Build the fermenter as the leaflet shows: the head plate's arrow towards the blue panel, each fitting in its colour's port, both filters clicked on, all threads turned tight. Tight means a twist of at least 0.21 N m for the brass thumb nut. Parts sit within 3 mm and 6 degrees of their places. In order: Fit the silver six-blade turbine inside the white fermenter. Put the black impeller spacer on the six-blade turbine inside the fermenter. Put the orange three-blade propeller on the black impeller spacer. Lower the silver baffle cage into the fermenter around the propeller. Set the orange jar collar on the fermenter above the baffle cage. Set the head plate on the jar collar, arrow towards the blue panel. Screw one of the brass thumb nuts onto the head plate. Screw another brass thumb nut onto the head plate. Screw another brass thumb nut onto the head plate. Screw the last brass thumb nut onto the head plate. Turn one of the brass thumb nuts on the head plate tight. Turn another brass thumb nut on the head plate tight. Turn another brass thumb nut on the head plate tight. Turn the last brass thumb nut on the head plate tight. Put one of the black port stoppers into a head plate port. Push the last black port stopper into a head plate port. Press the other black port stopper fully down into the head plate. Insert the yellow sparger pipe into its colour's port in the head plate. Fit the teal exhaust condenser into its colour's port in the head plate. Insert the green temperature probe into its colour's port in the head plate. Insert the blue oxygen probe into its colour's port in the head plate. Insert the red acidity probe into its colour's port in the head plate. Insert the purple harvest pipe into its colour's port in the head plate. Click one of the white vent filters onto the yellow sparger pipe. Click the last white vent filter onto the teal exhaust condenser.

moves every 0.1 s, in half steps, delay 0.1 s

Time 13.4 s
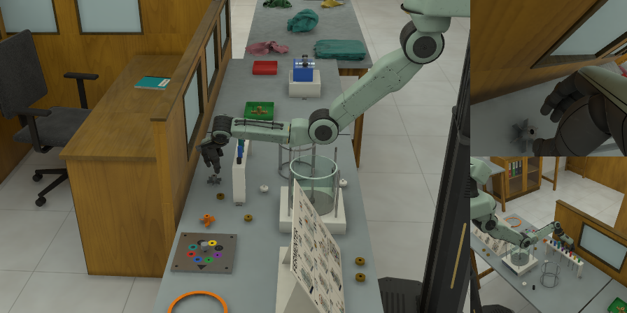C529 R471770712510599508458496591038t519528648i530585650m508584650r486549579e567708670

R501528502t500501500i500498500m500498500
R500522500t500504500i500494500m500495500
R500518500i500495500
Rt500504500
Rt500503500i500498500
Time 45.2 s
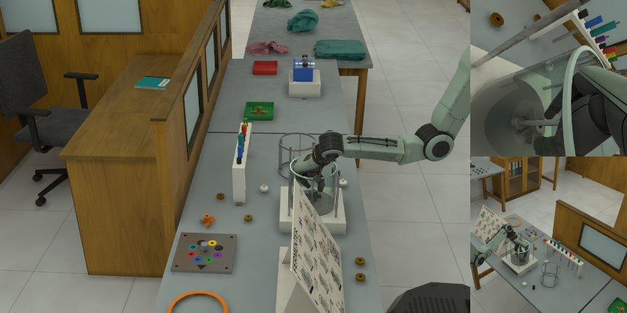C529 R560761660533591526423509563016t519532648i520582650m508553591r486548579e651711644

R500512500506478489500t501511498i501489497m500499496
R500512500503486495500t501509498i501492498m500500496r500500496
R502512499502494499500t500506499i500495499m500500496r500500497
R503512500t499491502i498510503m500500503r500500504
R503514500t499488503i498512503m500500503r500500506
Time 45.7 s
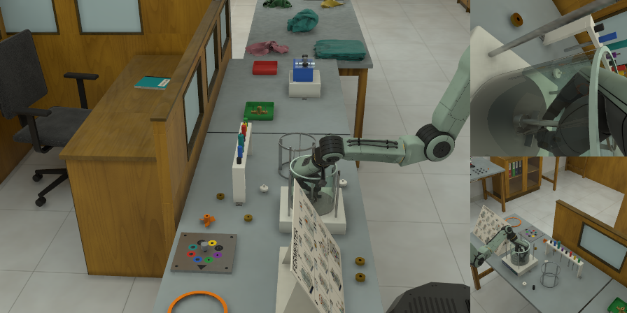C529 R559763660533588535415512551000t520543646i522572648m508553585r486549574e652712644

R503514500t500487503i498512502
Rt501493502i500503501m500500503
R500502500t500499501i500499500
Rt500502500m500499503
Ri500498499
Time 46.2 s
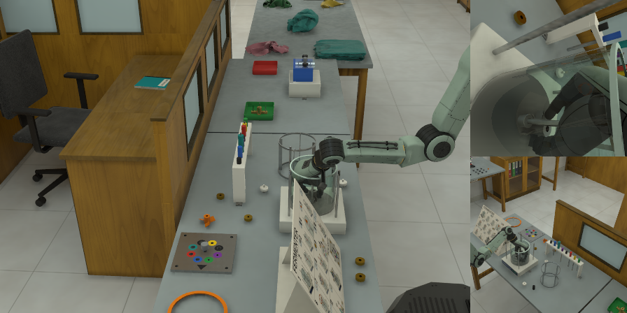C529 R560765660534587535415513551019t520530649i520583651m508553589r486548580e653712644

Rm500499502
Rt500503500i500497500m500499500
Rt500506499i500496500
Rm500500499
Rt500505500i501495500
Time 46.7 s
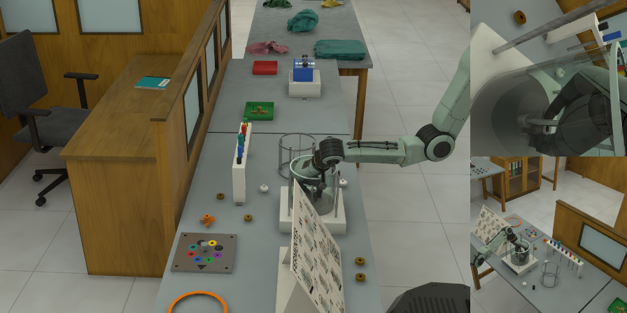C529 R560765660534587535415513551011t520536649i520578650m508553591r486549580e653712644

Rt500504500i501496500
Rt500498500i501495500
Rt500501499i500498499
Rt501507498i501493498m500499498r500500498
Rt501515496i501489496m500499496r500500496
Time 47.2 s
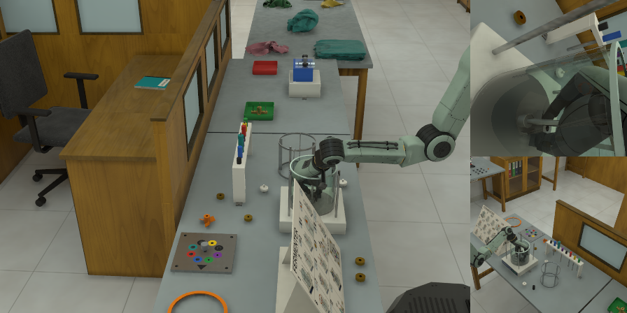C529 R560765660534588535415512551008t520537649i521575650m508553590r486549580e653712644

Rt501517495i502486495
Ri502485496m500499496r500500496
Rt501513497i502488497m500500496r500500497
Rt501510497i501490497m500500496r500500497
R502496499m500500496r500501497
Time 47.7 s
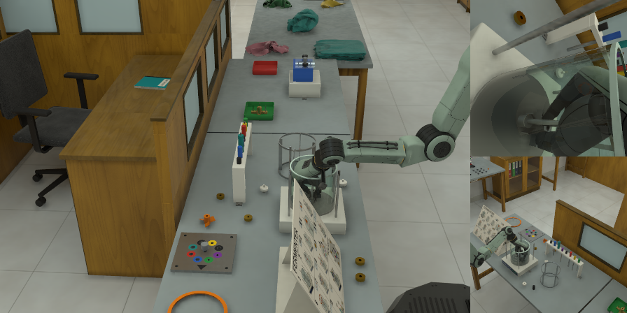C529 R560765660534588535415512551005t519539648i521574650m508553585r486549574e653712644

R501492502t501506498i501494498m500500496r500501497
R500486500i501492498m500500496r500501497
R500484500t501506499i501493498m500500496r500501497
R500482500m500500497
R500480500m500501497r500501498
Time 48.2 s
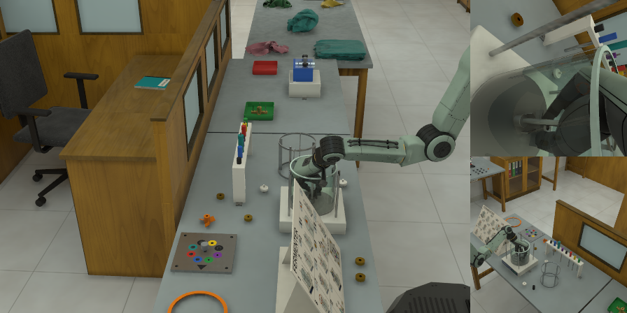C529 R560763660533587535415512551006t520539648i521574650m508553579r486550570e653712644

Rt500508498i501492498
R500496500i501493498r500501499
Rt500509498i501491498m500500499
R500498500t501511497i502490497
Rt502513496i502487496
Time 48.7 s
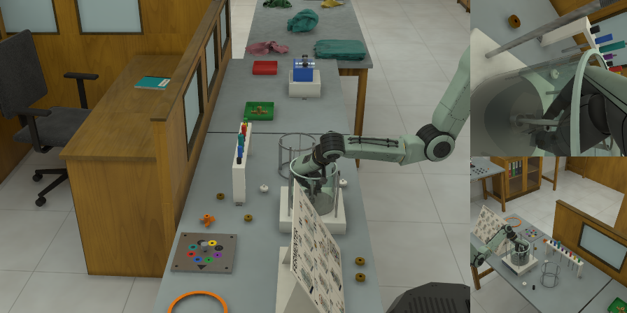C529 R560760660533587535415512551006t519539648i521574650m508554576r486551568e652712644

R500488500t502514496i502485495
R500474500i502485495
R500462500
R500454500
R500444500
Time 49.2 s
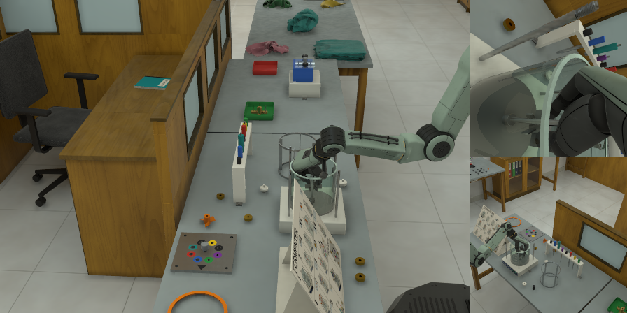C529 R560754660533588535415512551005t519540648i521574650m508554576r486551568e652712644

R500438500
R500436500
R500436500
R500442500
R499450498
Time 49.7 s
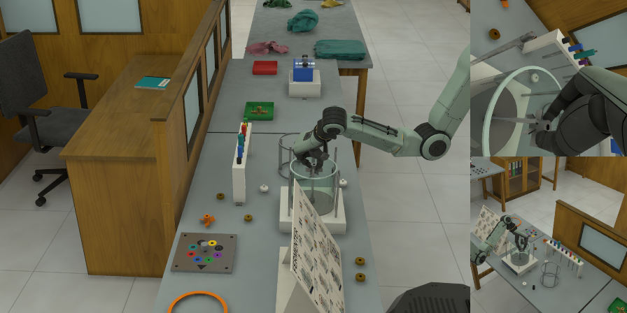C529 R560737660533588535415512551005t519540648i521574650m508554576r486551568e649710643

R499458496
R496466490
R496478483
R495488476
R493494474
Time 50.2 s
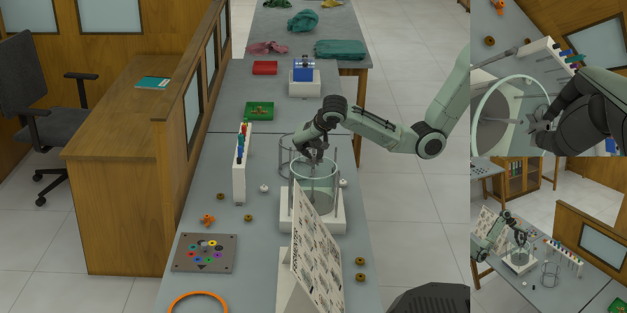C529 R559728657533588535415512551005t519540648i521574650m508554576r486551568e644708642

R494498478
R498500486
R499500493
hold
hold
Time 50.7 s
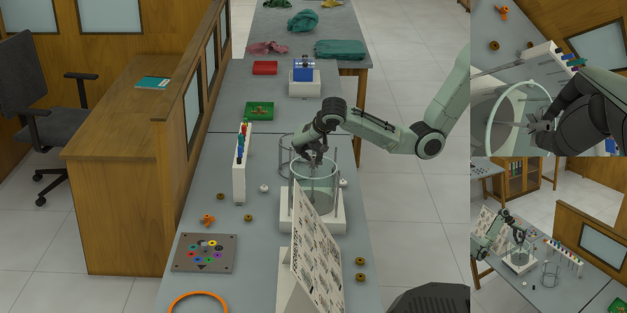C529 R558728653533587535415512551005t519540648i521574650m508554576r486551568e643707639

R503506500504500505500
R504512499508500509500
R504516499
R502514499503500503500
R500514500
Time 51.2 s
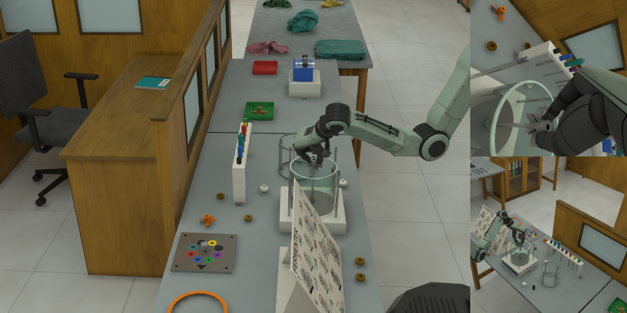C529 R558731653530587538414507551005t519540648i521574650m508554576r486551568e646709639

R498512501
hold
R502502499
R502500499
hold
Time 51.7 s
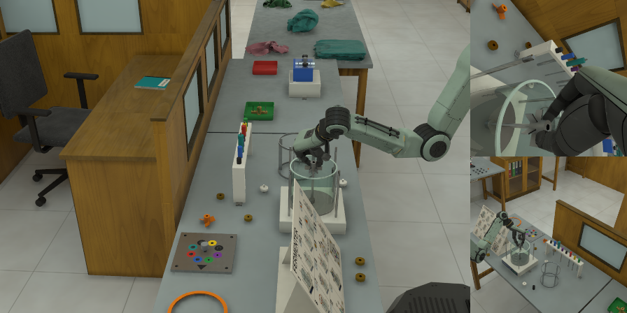C529 R558733653530587539414506551005t519540648i521574650m508554576r486551568e647709639

R500500500
R500510500
R500522500
R501528502494500502500
R503526503487500509500
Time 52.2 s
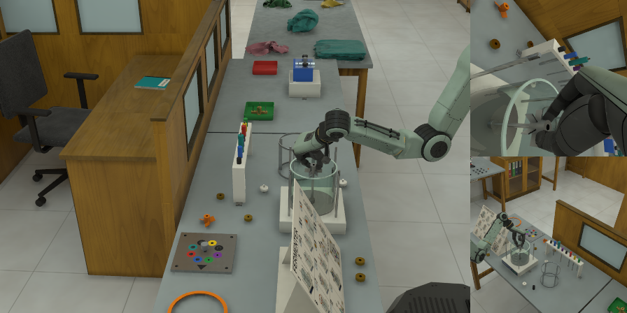C529 R558736653530588538414507551005t519540648i521574650m508554576r486551568e648710640

R504522505479502513500
R505520506475502517500
R505518506473502518500
R504520505473502518500
R504522505473502518500
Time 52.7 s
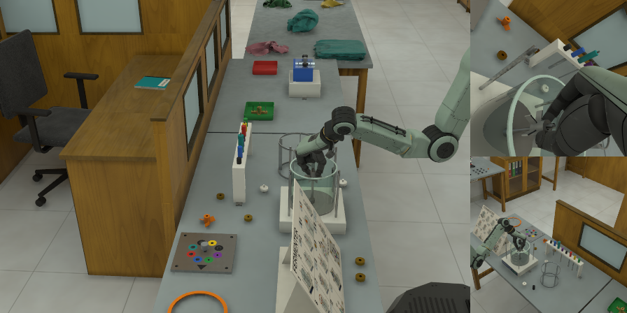C529 R559743654518597518414506551005t519540648i521574650m508554576r486551568e656713644

R505522506473502518500
R505524506476502518500
R504528505479502516500
R503538503487500509500
R501544502495500504500
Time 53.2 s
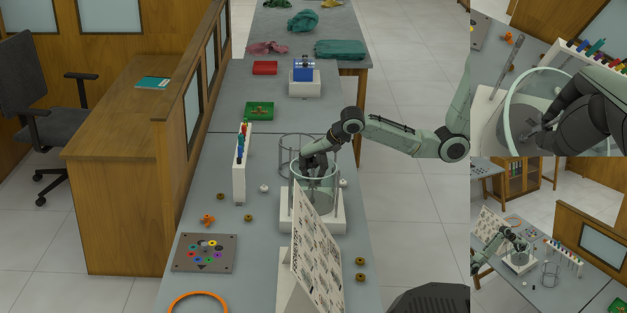C529 R559750654503600496414504551005t519540648i521574650m508554576r486551568e667716649

R502542499
R502536499
R500528500
R500522500t502511497i502489497
R500512500t501504499i501496499
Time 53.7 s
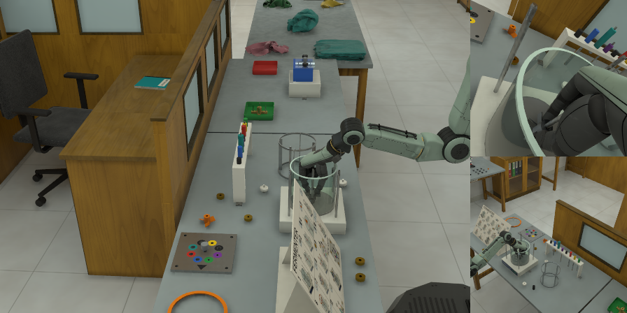C529 R559760654502600495414504551005t519540648i521574650m508554576r486551568e671717650

Rt500499500i500501500
hold
Rt500499500
Rt500499500i500501500
Rt500497500i499503500
Rt500496500i499503500
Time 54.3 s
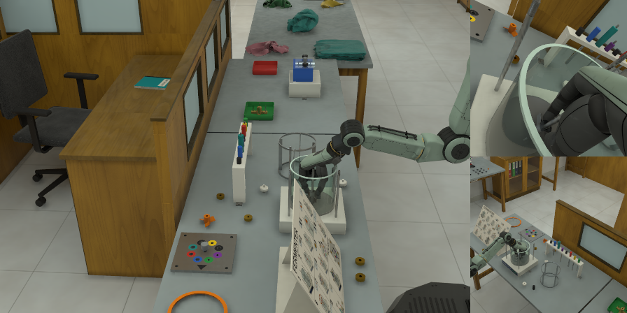C529 R559761654502600495414504551008t519537649i521576650m508554576r486551568e671717650

Rt500497500m500500501r500499501
Rm500498505r500498506
Rm500499504r500497508
Rm500499509r500498508
Rm500501506r500499506
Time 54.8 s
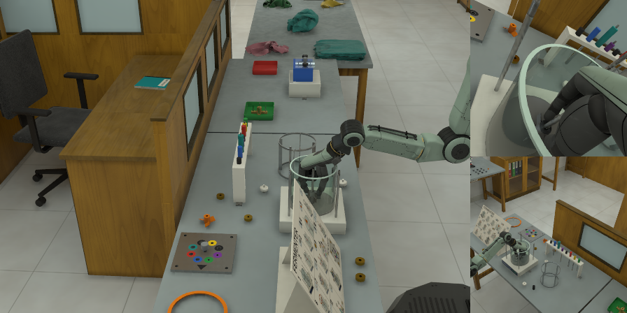C529 R559761654502600495414504551012t519534649i520579650m508553580r486549574e671717650

Rm500500504
Rm500500503r500500502
R500496500m500500503r500500501
R500470500
R500440500m500500503
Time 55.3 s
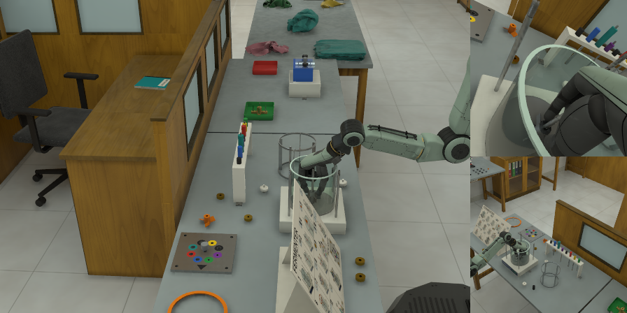C529 R559760654502600495414504551012t519534649i520579650m508552587r486548579e671717650

R500414500
R500400500
R500396500
R500406500
R500442500
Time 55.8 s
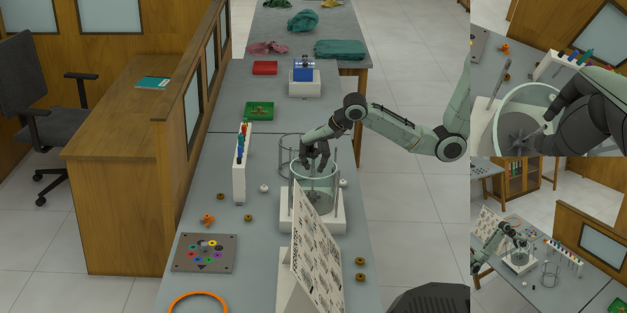C529 R559735654501600495414503551012t519534649i520579650m508552590r486548579e665716649

hold
hold
hold
Rt500499500
Rt500494501i500507501m499500504
Rt500481503i500521502m498506525
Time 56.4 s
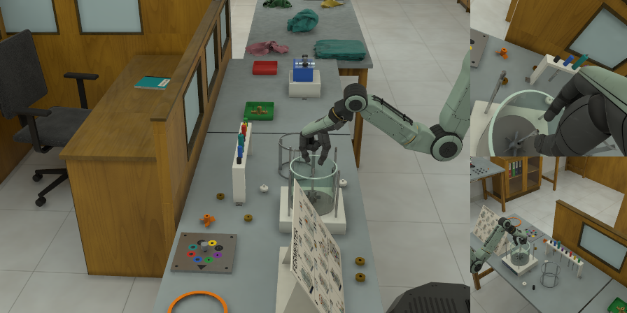C529 R559730654502600495414504551013t519534649i520579650m508552590r486548579e661715649

Rt500465501i506536501m498532550
Rt500461498i506537498m500556552
Rt501470496i508525497m502566534
Ri506512497m501542510
Rm501523501
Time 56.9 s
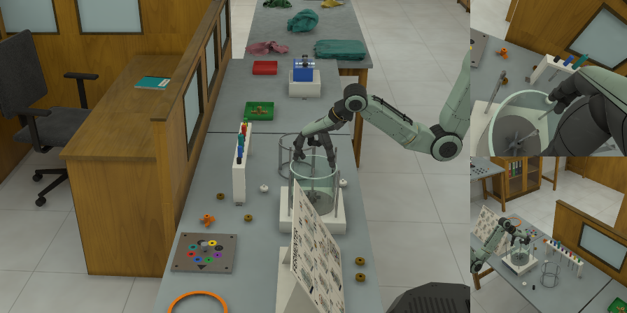C529 R559730654502600495414504551108t519490648i528623650m508612650r486548579e661715649

hold
hold
hold
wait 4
R504472502500502500500t500507501i500499500m500498500
R512444505501506502500t500510501i500496500m500495500
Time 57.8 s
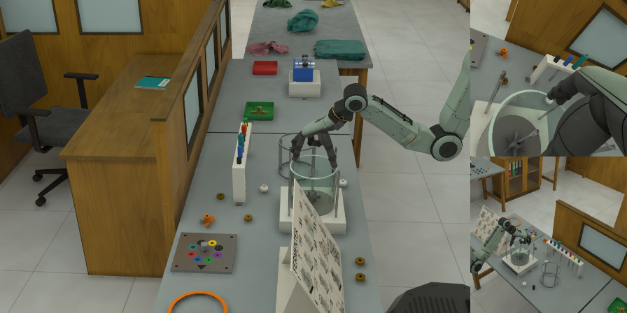C529 R559730654502600495414504551115t520487647i530623650m508626650r486548579e661715649

R536432514501508502500t499512501i501493500m500491500
R562436525500510500500t499511500i501493499m500489500
R581456535502510499500t499511500m500489500
R594480540503510500500t500511500i500495499m500489500
R596500543503510500500t500511500i500493499m500489500
